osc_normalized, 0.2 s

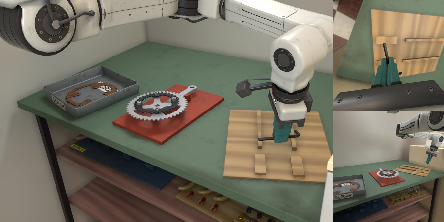R 717 -248 109, 16 21 -96, 56 78 27, 5. Base. Camera 131 -680 575, 49 72 -48, 80 -60 -9

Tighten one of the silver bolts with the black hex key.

[-0.025, 0.121, 0.080, -0.165, 0.047, 0.137, 1.00, 0.000, 0.000, 0.000]
